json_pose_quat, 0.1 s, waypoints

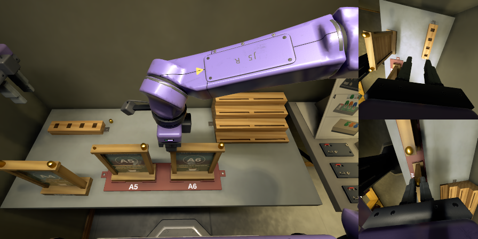R 342 16 240, 0 0 -100, 100 -1 0, 15. L 471 428 302, 0 1 -100, 100 -1 0, 34. Head -1 54. Camera 122 -1 656, 58 -1 -81, -2 -100 0
{"right": {"position": [0.342, 0.016, 0.240], "rotation": [0.001, -0.710, -0.704, -0.002], "gripper": 0.015}, "left": {"position": [0.471, 0.428, 0.302], "rotation": [0.000, -0.709, -0.705, -0.003], "gripper": 0.034}, "head": [-0.016, 0.951]}

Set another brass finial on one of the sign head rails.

{"right": {"rotation": [-0.001, -0.709, -0.705, -0.002], "gripper": 0.030}, "left": {"position": [0.471, 0.428, 0.301], "rotation": [-0.001, -0.707, -0.708, -0.001]}, "head": [-0.013, 0.951]}
